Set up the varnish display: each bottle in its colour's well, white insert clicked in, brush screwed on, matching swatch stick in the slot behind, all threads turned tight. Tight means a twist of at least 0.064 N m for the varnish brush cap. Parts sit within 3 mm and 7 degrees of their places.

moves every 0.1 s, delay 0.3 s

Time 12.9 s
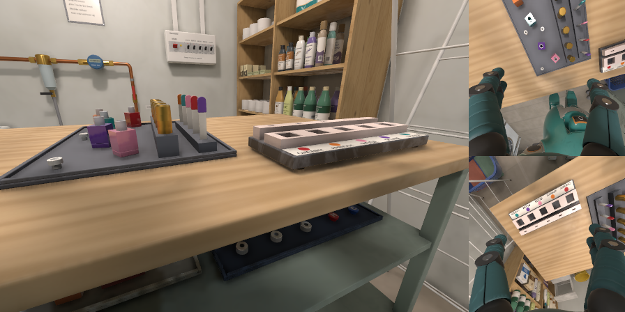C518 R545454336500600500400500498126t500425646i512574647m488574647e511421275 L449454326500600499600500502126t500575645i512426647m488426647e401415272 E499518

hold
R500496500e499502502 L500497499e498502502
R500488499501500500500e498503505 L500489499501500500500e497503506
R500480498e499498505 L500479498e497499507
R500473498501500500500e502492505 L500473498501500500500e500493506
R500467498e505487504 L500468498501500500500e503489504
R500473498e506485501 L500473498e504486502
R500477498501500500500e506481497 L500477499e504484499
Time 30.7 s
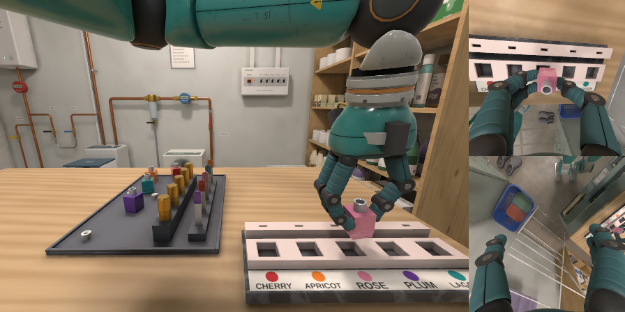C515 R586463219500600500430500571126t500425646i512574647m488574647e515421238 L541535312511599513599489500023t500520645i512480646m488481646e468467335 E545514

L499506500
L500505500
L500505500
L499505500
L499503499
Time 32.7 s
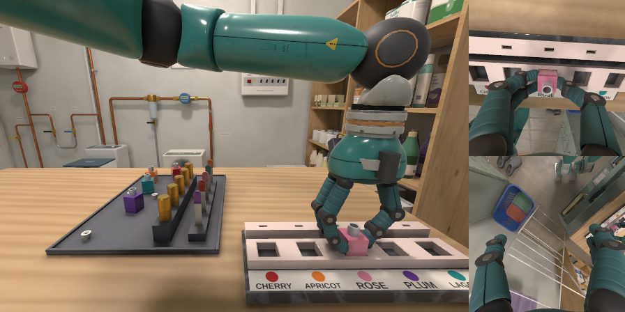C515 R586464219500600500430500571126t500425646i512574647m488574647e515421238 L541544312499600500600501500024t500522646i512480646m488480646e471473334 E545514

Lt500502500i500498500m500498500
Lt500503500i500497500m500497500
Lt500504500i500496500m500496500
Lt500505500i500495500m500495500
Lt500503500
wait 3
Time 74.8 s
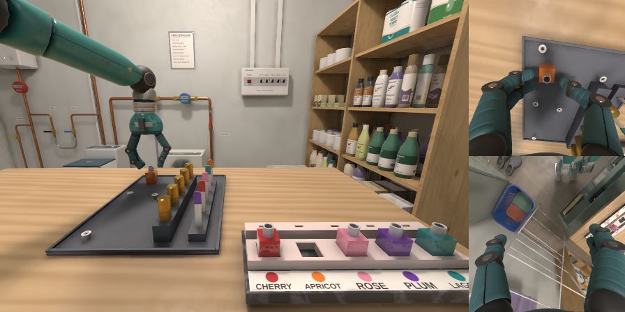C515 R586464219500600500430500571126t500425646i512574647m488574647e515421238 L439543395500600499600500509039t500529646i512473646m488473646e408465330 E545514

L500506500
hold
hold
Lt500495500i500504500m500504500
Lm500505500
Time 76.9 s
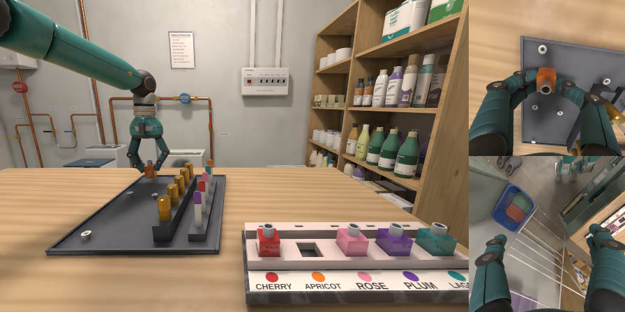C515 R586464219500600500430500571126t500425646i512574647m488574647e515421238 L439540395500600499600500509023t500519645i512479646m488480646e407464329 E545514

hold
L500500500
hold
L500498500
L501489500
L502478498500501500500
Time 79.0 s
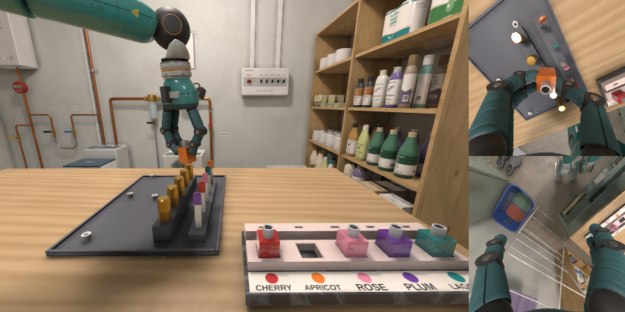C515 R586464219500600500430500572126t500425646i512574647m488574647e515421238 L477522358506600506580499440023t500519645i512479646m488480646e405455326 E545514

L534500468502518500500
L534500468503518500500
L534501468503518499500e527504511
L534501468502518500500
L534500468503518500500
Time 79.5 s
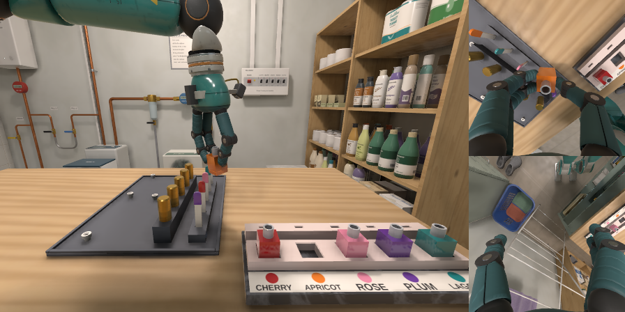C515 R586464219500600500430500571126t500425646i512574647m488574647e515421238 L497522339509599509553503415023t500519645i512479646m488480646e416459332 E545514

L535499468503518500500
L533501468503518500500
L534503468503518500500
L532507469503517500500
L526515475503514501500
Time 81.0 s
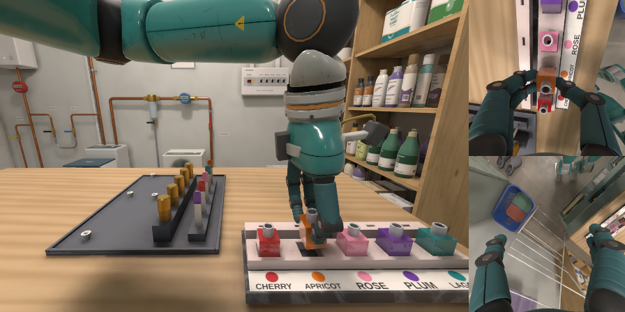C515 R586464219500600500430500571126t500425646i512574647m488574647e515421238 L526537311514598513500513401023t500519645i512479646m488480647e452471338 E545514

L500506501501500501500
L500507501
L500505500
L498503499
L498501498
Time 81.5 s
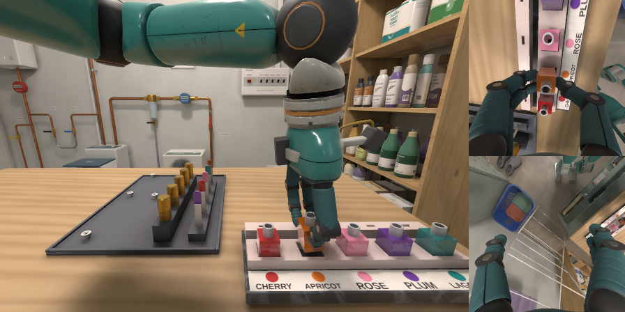C515 R586464219500600500430500572126t500425646i512574647m488574647e515421238 L526540312513598513500514401023t500519645i512479646m488480647e452472338 E545514

L498502498499500500500
L498502498499500501500
L500503500497500503500
L502505501494500506500t500489497i500511497m500512496
L502506502493500507500
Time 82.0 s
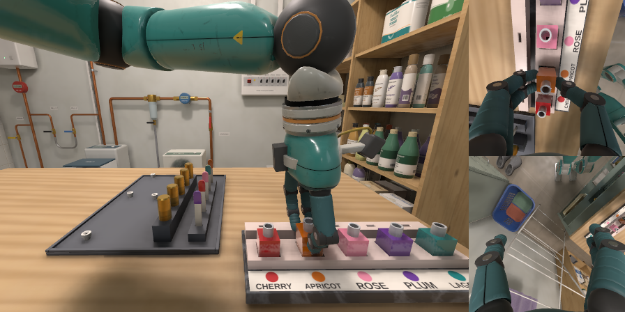C515 R586464219500600500430500571126t500425646i512574647m488574647e515421238 L525541311512598513500513401023t500519645i512479646m488480647e452473338 E545514

L502506503494500506500
L502505502496500504500
L501504501497500503500
hold
hold
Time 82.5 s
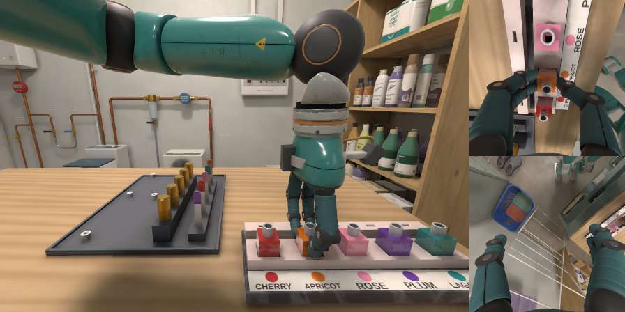C515 R586464219500600500430500571126t500425646i512574647m488574647e515421238 L526543312503600503500503400023t500520646i512480646m488480646e455475338 E545514

hold
Lt500494498i500505499m500505498
Lt500501500i500501500m500501500
Lt500502500i500499500m500499500
Lt500503500i500497500m500497500
Lt500503500i500496500m500496500
Lt500506500i500494500m500494500
Lt500505500i500497500m500496500
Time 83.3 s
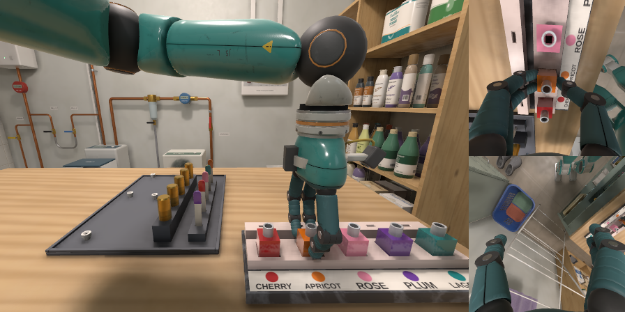C515 R586464219500600500430500571126t500425646i512574647m488574647e515421238 L526544312501600501500501400027t500523646i512478646m488478646e456475338 E545514

Lt500503500i500498500m500498500
hold
hold
hold
hold
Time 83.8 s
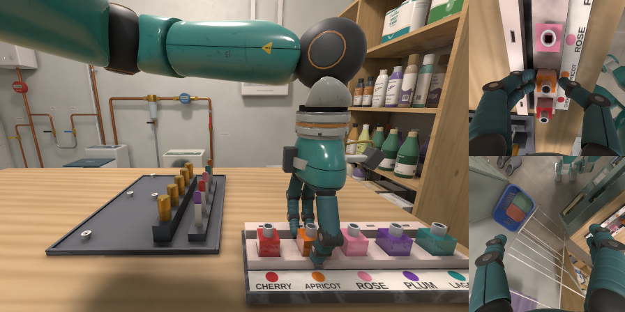C515 R586464219500600500430500571126t500425646i512574647m488574647e515421238 L526544312501600501499501400037t500528646i512474647m488474646e456475338 E545514

L500489501
L499478501
L496469504500498500500
L489467509500495501500t500495500i500504500m500504500
L480470517500490500500t500494500i500505500m500505500
L470479524499486500500t500494500i500505500
L464488529499484500500t500499499i500501500m500501500e457486499
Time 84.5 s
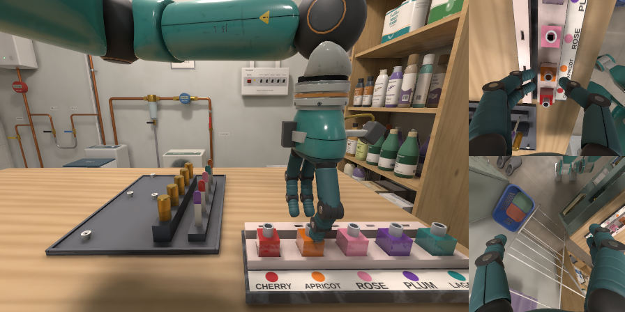C515 R586464219500600500430500572126t500425646i512574647m488574647e515421238 L523530315501600502504502400033t500526646i512475647m488475646e453469338 E545514

L462495531499482500500t500495498i500503499m500503499e456487496
L460497532499482500500t500499500i500502500m500502500
L459498532500482501500t500495499i500503499m500503499
L459499531500482501500t500492498i500506499m500505499
L460499531500482500500t500488496i500509498m500509498
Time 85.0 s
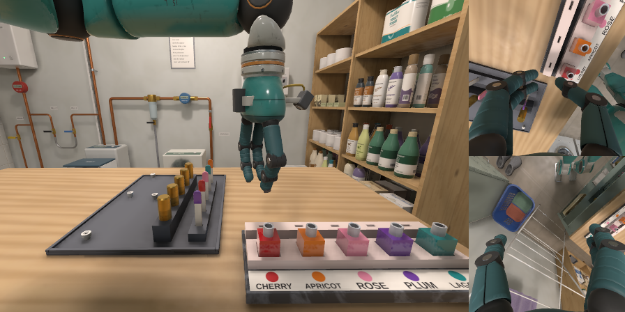C515 R586463219500600500430500572126t500425646i512574647m488574647e515421238 L504525331501600500535500406023t500520645i512480646m488480646e431462337 E545514

L460499530500481500500t500503501i500499501m500500501
L459500529500481500500
L459501528500482500500
L458501528499482501500
L458502527499482501500
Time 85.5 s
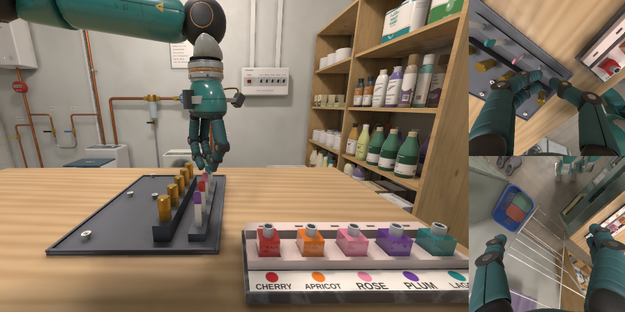C515 R586464219500600500430500571126t500425646i512574647m488574647e515421238 L484525345501600500562500422016t500517644i512483646m488483646e411457330 E545514

L457503527500482500500m500499500
L459506525500483500500
L463511523500484501500
L471518518500488501500
L478523514500491500500
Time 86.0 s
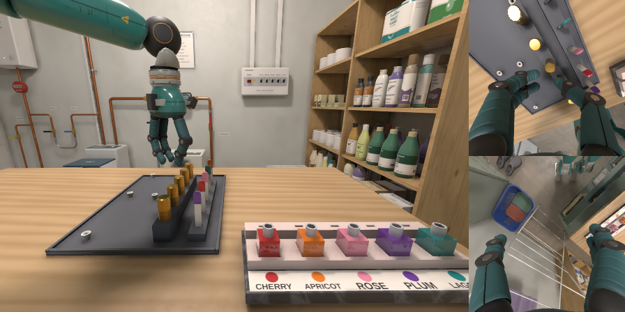C515 R586464219500600500430500571126t500425646i512574647m488574647e515421238 L462527360501600499585499447022t500520645i512481647m488481647e399453322 E545514

L487524508501494500500
L492524504
L497522502500499500500
L498520501500499500500
L500517501
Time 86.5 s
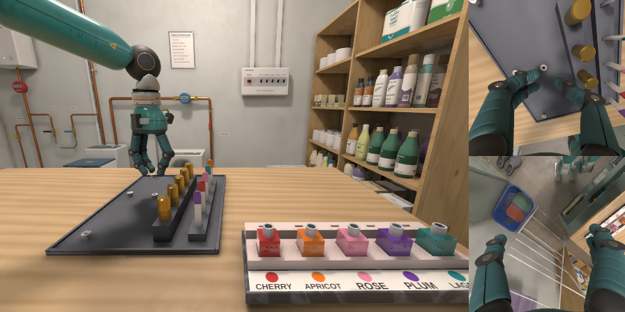C515 R586464219500600500430500572126t500425646i512574647m488574647e515421238 L452540367500600499592499460022t500520645i512481647m488481647e398454321 E545514

L500514500
L500509500
hold
hold
hold
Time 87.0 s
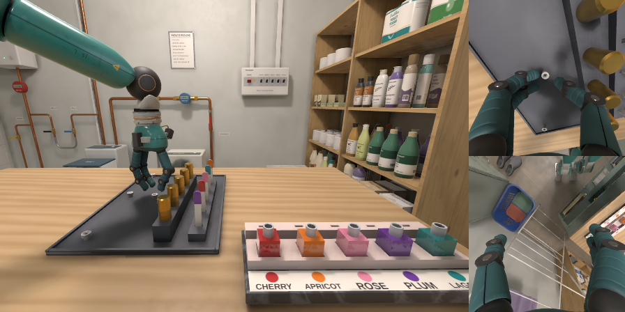C515 R586464219500600500430500571126t500425646i512574647m488574647e515421238 L451547367500600499592499461022t500520645i512481647m488481647e399457323 E545514

L500505500
L500510499
L500512499
L500511500
hold
L500502500
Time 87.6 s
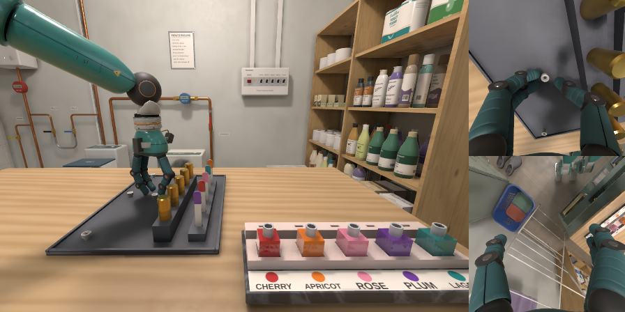C515 R586464219500600500430500571126t500425646i512574647m488574647e515421238 L452550367501600499592499461022t500520645i512481647m488481647e399459324 E545514

hold
Lt500496500i500505500m500505500
hold
Lt500496500i500505500m500505500
Lt500496500i500505500m500505500
Lt500496500i500505500m500505500
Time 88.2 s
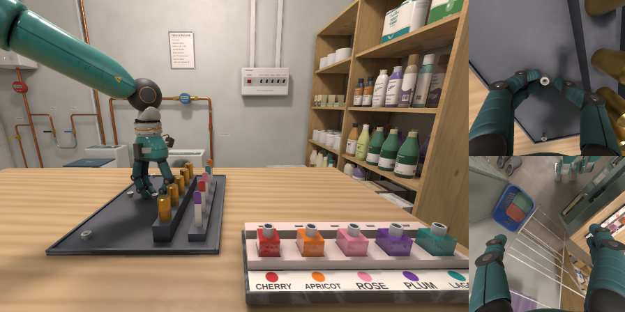C515 R586464219500600500430500571126t500425646i512574647m488574647e515421238 L451552367500600499592499461017t500518645i512483647m488483647e400459324 E545514

Lt500496500i500505500m500505500
Lt500496500i500505500m500505500
Lt500501500i500506500m500505500
Lt500498499i500502499m500502499
Lt500495498i500503498m500503498
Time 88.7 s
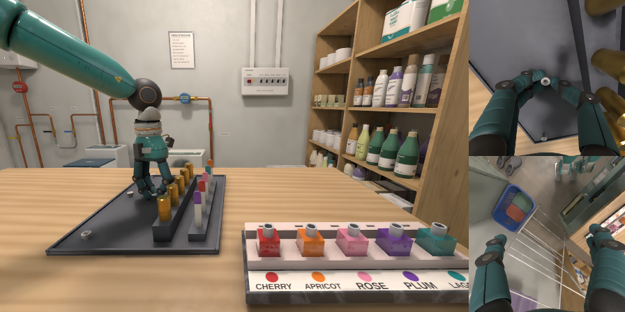C515 R586464219500600500430500571126t500425646i512574647m488574647e515421238 L451552367500600499592499461007t500513646i512489647m488489647e400459324 E545514

L500497500i500501498m500501498
L500491500t500493498i500503499m500503499
L500484500t500495498
L500480500m500504499
L500480500
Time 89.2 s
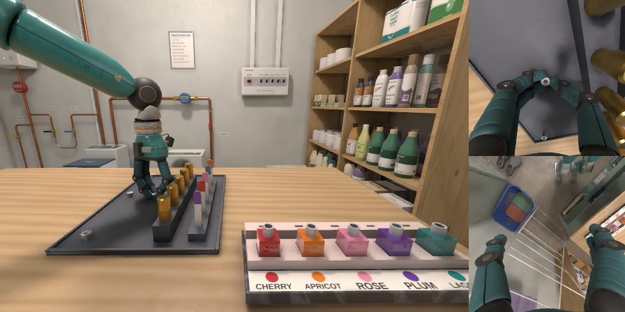C515 R586464219500600500430500571126t500425646i512574647m488574647e515421238 L451549367501600499592499461005t500512645i512490647m488490647e399459324 E545514

L501482500
L500488500
L500495500
hold
hold
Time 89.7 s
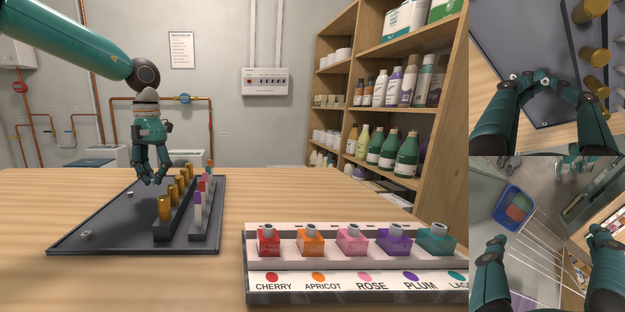C515 R586464219500600500430500571126t500425646i512574647m488574647e515421238 L451541367500600499592499461004t500512645i512490647m488490647e398455322 E545514

L501489500
L503477499
L512470495
L523471490
L535481484
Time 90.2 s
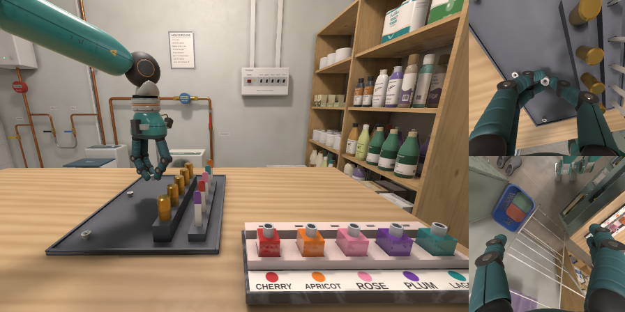C515 R586464219500600500430500571126t500425646i512574647m488574647e515421238 L452534366500600499592499461004t500512645i512490647m488490647e397454321 E545514

L544491481e519504515
L549497479
L550499478
L549502477
L549500478
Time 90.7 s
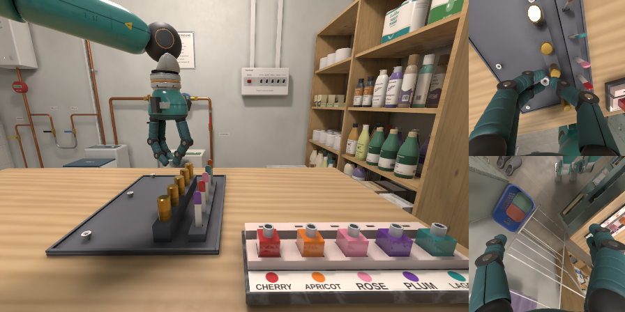C515 R586464219500600500430500572126t500425646i512574647m488574647e515421238 L473527357500600500592500461004t500512645i512490647m488490647e404455326 E545514

L550500479
L550500478
L549501478
L550500478500500499500e544506510
L550500478
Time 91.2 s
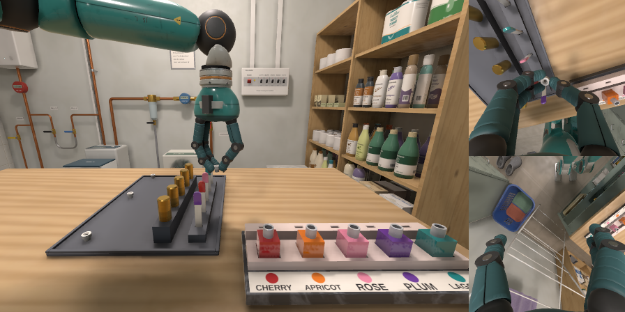C515 R586464219500600500430500571126t500425646i512574647m488574647e515421238 L500527345500600500592500461004t500512645i512490647m488490647e423462335 E545514

L549500478
L549499478
L549500478
L550501478
L549501478t500497499i500505498
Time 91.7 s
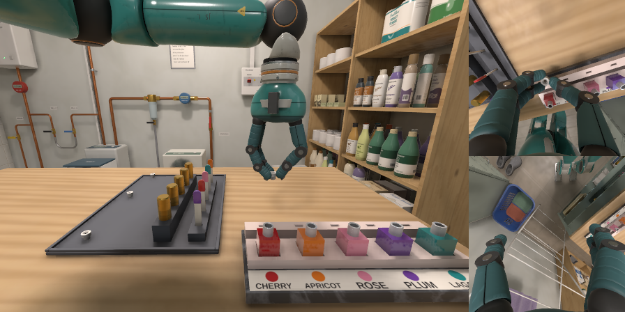C515 R586463219500600500430500571126t500425646i512574647m488574647e515421238 L523527334500600500592500461004t500512645i512490647m488490647e448465338 E545514

L548500478
L549500478
L549500478
L548501478
L546503479
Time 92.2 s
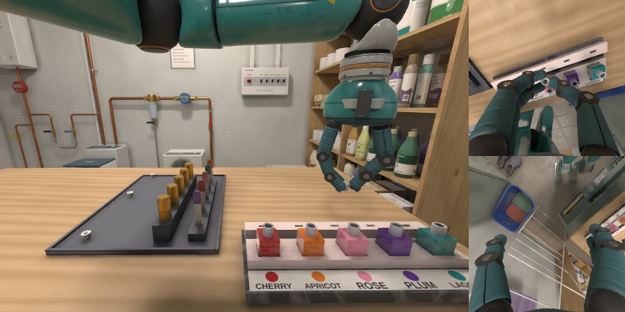C515 R586463219500600500430500571126t500425646i512574647m488574647e515421238 L552527321499600500592500461004t500512645i512491647m488490647e475468332 E545514

L540506482
L526511489
L511516495
L503512499
hold
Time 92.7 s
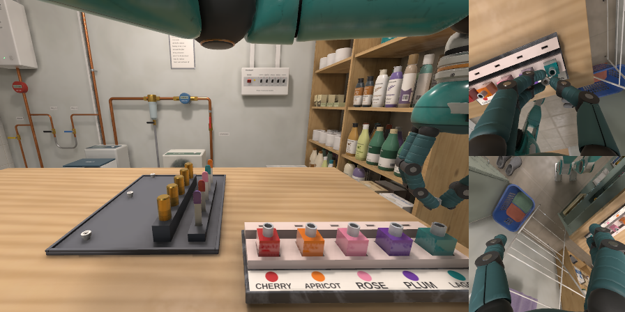C515 R586464219500600500430500571126t500425646i512574647m488574647e515421238 L572530312499600500592500461004t500512645i512491647m488490647e497470319 E545514

hold
hold
L500504500
L500508500
L500509500
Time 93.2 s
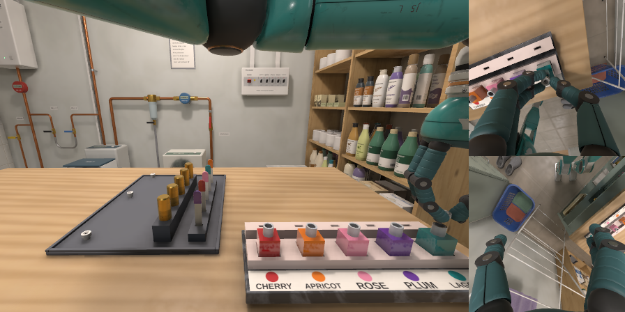C515 R586463219500600500430500571126t500425646i512574647m488574647e515421238 L572532312500600500592500461004t500512645i512491647m488490647e497472318 E545514

L500507500
L500505500i500503499
hold
Lt500497499i500502499m500503499
hold
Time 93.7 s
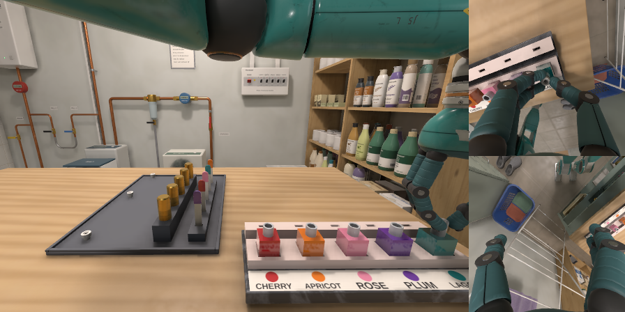C515 R586464219500600500430500571126t500425646i512574647m488574647e515421238 L572536312500600500592500461004t500512645i512491647m488490647e497474318 E545514

Lt500498499m500502499
Lt500499500i500501500m500501500
Lt500501500i500499500m500499500
Lt500502500i500498500m500497500
Lt500503500i500496500m500496500
Lt500504500i500496500m500496500
Lt500502500
Li500497500m500497500
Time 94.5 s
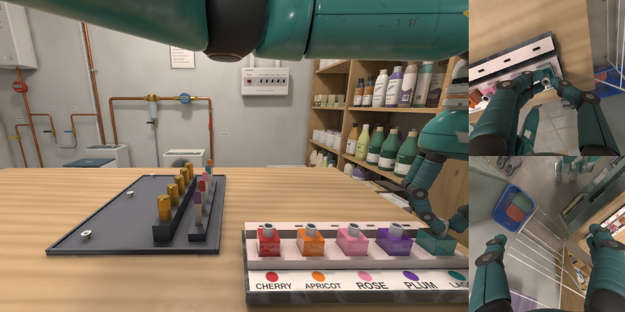C515 R586464219500600500430500572126t500425646i512574647m488574647e516421238 L572536312500600500592500461009t500515646i512489647m488488647e497474318 E545514

L500499500
L500494500m500499500
L499490500
L497490502
L495493502
L496496502
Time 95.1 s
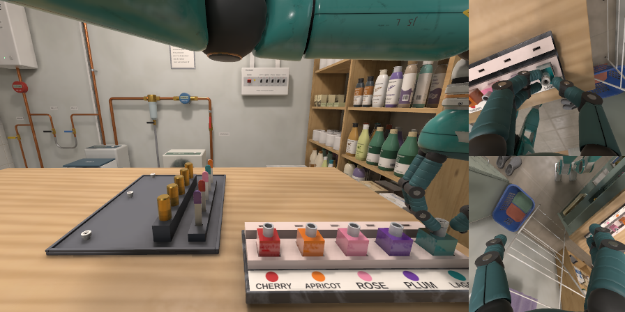C515 R586464219500600500430500571126t500425646i512574647m488574647e515421238 L572535312500600500592500461015t500517646i512485647m488485647e497473319 E545514

L498498501
hold
Lt500495500i500504500m500504500
Li500505500m500505500
Lt500495500i500505500m500505500
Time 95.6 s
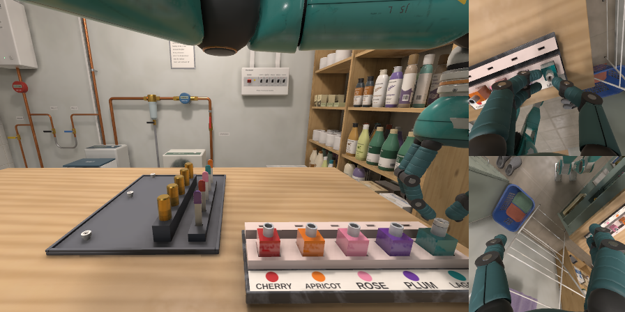C515 R586464219500600500430500571126t500425646i512574647m488574647e515421238 L570532312500600500592500461015t500517646i512485647m488485647e496472320 E545514

Lt500495500i500505500m500505500
Lt500495500i500505500m500505500
Lt500495500i500505500m500505500
L500501500t500499499i500501499m500501499
L500504500t500495498i500504498m500504498
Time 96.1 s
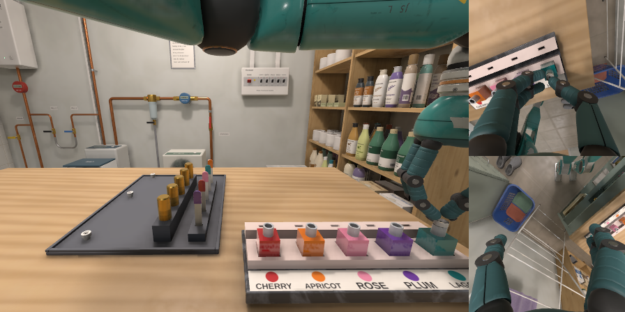C515 R586464219500600500430500572126t500425646i512574647m488574647e515421238 L570532312500600500592500461000t500509646i512492647m488492647e496472320 E545514

L501508500t500492497i500506498m500506498
L502510499t500490496i500508497m500507497
L501510499t500493497m500506498
L499510500
hold
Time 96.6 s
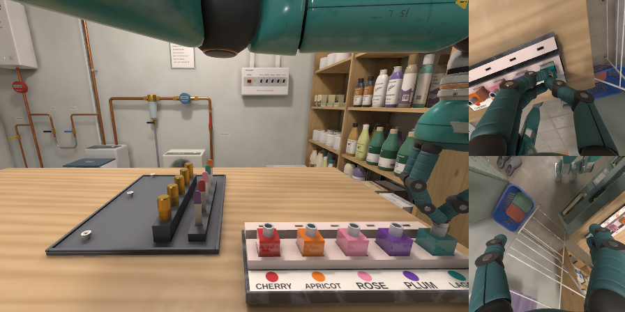C515 R586463219500600500430500572126t500425646i512574647m488574647e515421238 L571534312501600500592499461000t500502643i512495646m488495646e496472319 E545514

hold
hold
L498502501i500506498
L498497501t500497499i500505498
L499497500t500501500i500501499m500501499
Lt500508501i500494500m500494500
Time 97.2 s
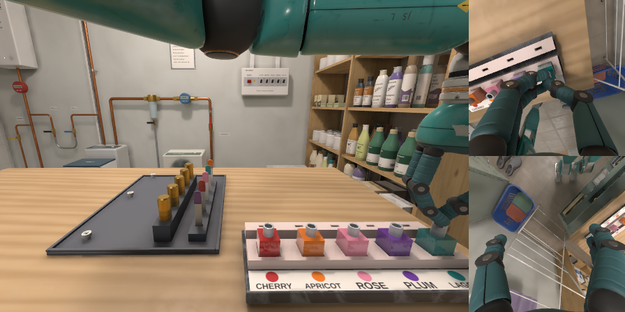C515 R586464219500600500430500571126t500425646i512574647m488574647e516421238 L571534312500600500592500461000t500502643i512496646m488496646e496473320 E545514

L500498500t500513502i500489501m500489501
Lt500513502i500489501m500489501
Lt500508501
hold
hold
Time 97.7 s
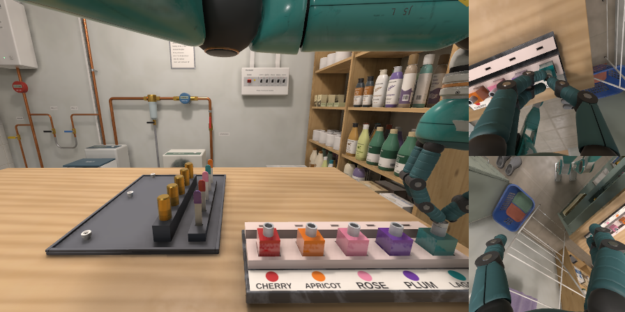C515 R586463219500600500430500571126t500425646i512574647m488574647e515421238 L571533312500600500592500461009t500514645i512488646m488488646e496472319 E545514

L500501500
L502506499
L504510498t500496500i500504500m500504500
L503508498t500495500i500505500m500505500
hold
Lt500495500i500505500m500505500
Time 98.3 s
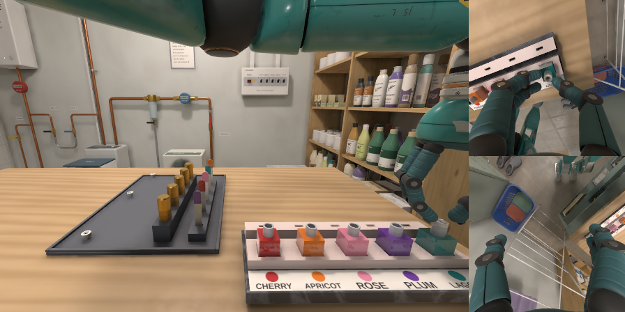C515 R586463219500600500430500572126t500425646i512574647m488574647e515421238 L572535312500600500592500461015t500516645i512484646m488484646e497473319 E545514

Lt500501500i500505500m500505500
Lt500501500i500501500m500505500
Lt500497499i500502499m500501499
Lt500492497i500503498m500501498
L500500500t500490497i500504498m500502498
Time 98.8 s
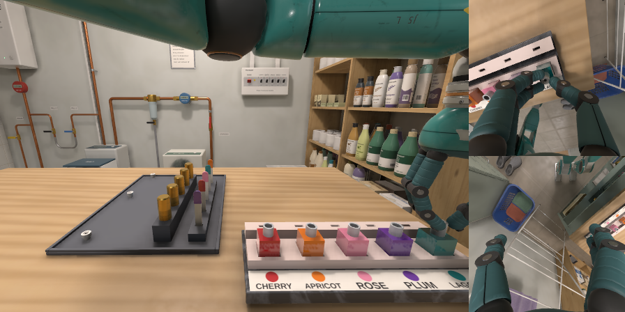C515 R586463219500600500430500571126t500425646i512574647m488574647e515421238 L572535312500600500592500461006t500513646i512489647m488490647e497473318 E545514

L500496500t500494498
L500492499
L500493499i500505498
hold
Lt500495498i500506498m500504499
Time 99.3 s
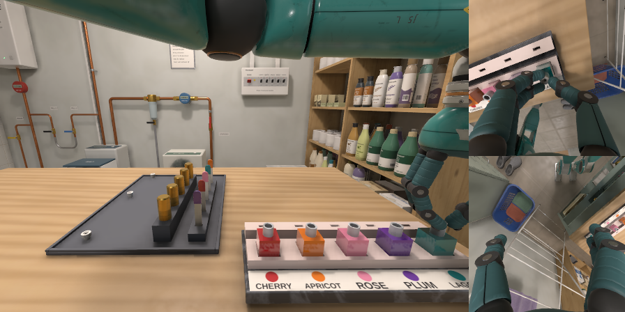C515 R586464219500600500430500571126t500425646i512574647m488574647e515421238 L572534311500600500592500461004t500510645i512489647m488490646e497473319 E545514

Lt500494498
Lt500494497i500507497
L501504501t500493497m500504498
L501509501t500495498i500505498m500503499
L500508500t500499500i500501500m500501500
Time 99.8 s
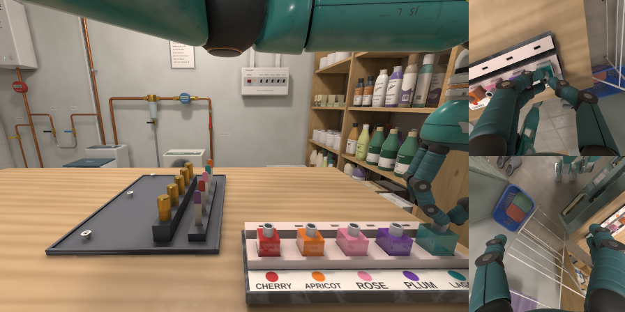C515 R586463219500600500430500571126t500425646i512574647m488574647e515421238 L572533311500600500592500461003t500510645i512489647m488491646e497472319 E545514

Lt500501500i500499500m500499500
Lt500502500i500498500m500497500
Lt500503500i500496500m500496500
Lt500504500i500495500m500495500
Lt500507500i500493500m500492501
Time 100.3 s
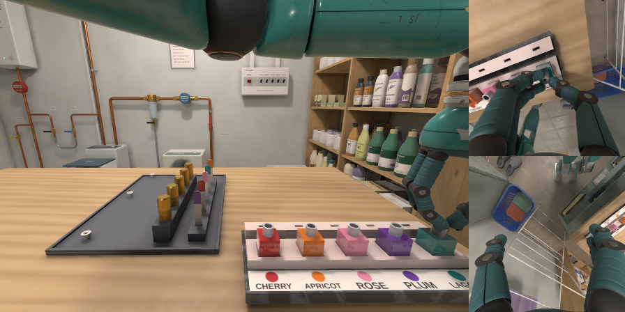C515 R586464219500600500430500571126t500425646i512574647m488574647e515421238 L572535312500600500592500461005t500512645i512488647m488490646e498473318 E545514

hold
Li500498500m500496500
Lt500501500
hold
hold
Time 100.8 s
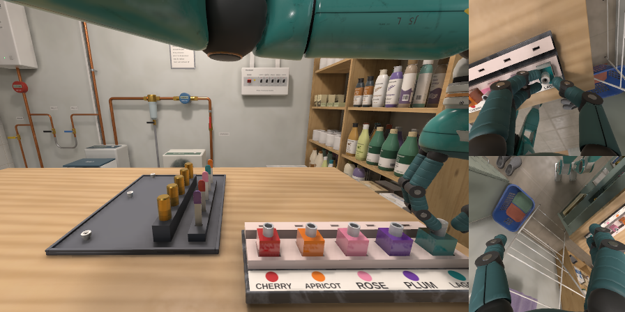C515 R586463219500600500430500571126t500425646i512574647m488574647e515421238 L572536311500600500592500461019t500519645i512482647m488483647e497474318 E545514

L498489501
L494478503t500501500i500499500m500499500
L480476509500499500500
L465482514
L455491519500498500500t500501500i500499500
L450497521
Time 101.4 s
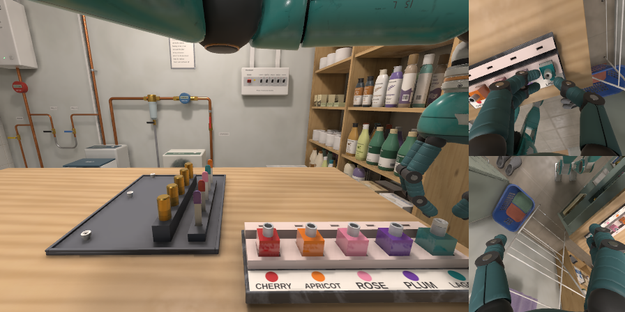C515 R586463219500600500430500572126t500425646i512574647m488574647e515421238 L568529313500600500592500461021t500520646i512482647m488482646e494470321 E545514

L448500521499499501500e450494523
L449500521499499501500
L449500521
L448500521500498501500
L449500521
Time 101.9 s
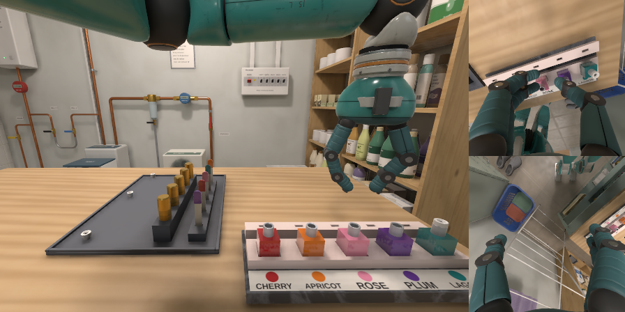C515 R586463219500600500430500571126t500425646i512574647m488574647e516421238 L540526325500600500593500464023t500521646i512481647m488481646e468466335 E545514

L449500522499499500500
L449500521499499500500
L449500521500498501500
L449500521
L449500522500499501500
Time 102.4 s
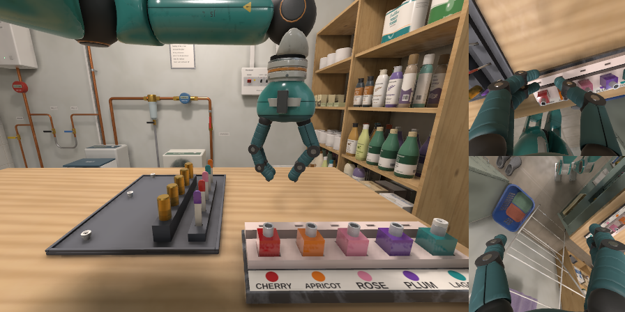C515 R586463219500600500430500571126t500425646i512574647m488574647e516421238 L515526336501600500594499466023t500521646i512481647m488481646e440464338 E545514

L449500522500498500500
L448500521
L448499521500499501500
L449499521500499501500
L449500521500498500500
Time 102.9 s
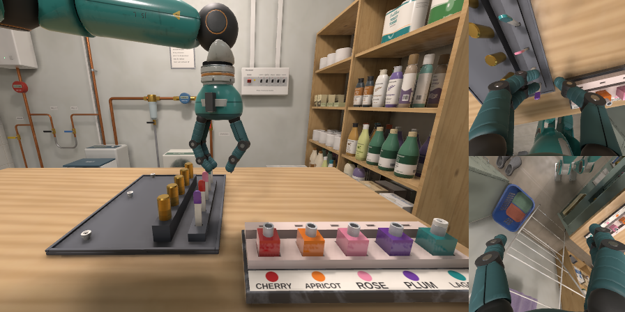C515 R586463219500600500430500571126t500425646i512574647m488574647e515421238 L487526347501600500595499469023t500521646i512481647m488481646e414459332 E545514

L448500521500498500500
L448500521
L448500522500499501500
L451503520
L455507518500499500500
